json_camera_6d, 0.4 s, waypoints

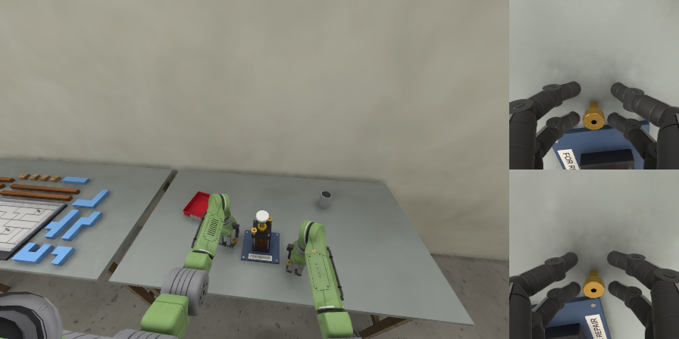R 164 403 783, -11 74 66, -29 61 -73, 29, tips 18 -24 146, 18 22 146, -18 23 146, -18 -24 146. L -111 331 871, 11 78 62, 28 -62 73, 30, tips 18 24 146, 18 -22 146, -18 -23 146, -18 23 146. Base. Camera 844, 0 -77 -64
{"right": {"position": [0.164, 0.403, 0.783], "rotation": [0.950, 0.277, -0.144, -0.290, 0.615, -0.734], "gripper": 0.029, "thumb": [0.018, -0.024, 0.146], "index": [0.018, 0.022, 0.146], "middle": [-0.018, 0.023, 0.146], "ring": [-0.018, -0.024, 0.146]}, "left": {"position": [-0.111, 0.331, 0.871], "rotation": [-0.952, -0.095, 0.290, 0.284, -0.621, 0.730], "gripper": 0.030, "thumb": [0.018, 0.024, 0.146], "index": [0.018, -0.022, 0.146], "middle": [-0.018, -0.023, 0.146], "ring": [-0.018, 0.023, 0.146]}, "base": [0.000, 0.000, 0.000]}

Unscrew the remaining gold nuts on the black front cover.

{"right": {"position": [0.164, 0.403, 0.783], "rotation": [0.951, 0.274, -0.141, -0.287, 0.619, -0.731], "gripper": 0.041, "thumb": [0.018, -0.028, 0.147], "index": [0.018, 0.028, 0.147], "middle": [-0.018, 0.029, 0.147], "ring": [-0.018, -0.028, 0.147]}, "left": {"position": [-0.111, 0.331, 0.871], "rotation": [-0.952, -0.095, 0.290, 0.284, -0.621, 0.730], "gripper": 0.041, "thumb": [0.018, 0.028, 0.147], "index": [0.018, -0.028, 0.147], "middle": [-0.018, -0.029, 0.147], "ring": [-0.018, 0.028, 0.146]}, "base": [0.000, 0.000, 0.000]}
